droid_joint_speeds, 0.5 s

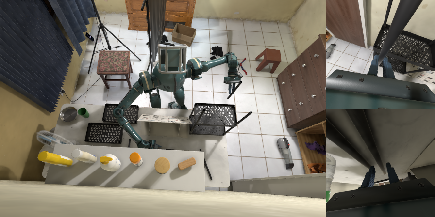R joints 78 59 -94 83 122 -50 118, 542 -257 28, 23 60 -76, -93 37 1, 32. L joints 114 95 -65 126 101 -85 22, 368 365 374, 74 -17 -65, -22 -97 0, 13. Torso joints 270. Base. Camera 811 -346 1582, -36 14 -92, 31 95 2

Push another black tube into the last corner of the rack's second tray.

[-0.04, -0.01, 0.00, -0.02, 0.01, 0.02, -0.03, 0.70, 0.00, 0.00, 0.00, 0.00, 0.00, 0.00, 0.00, 1.00, 0.000, 0.000, 0.000, 0.000]
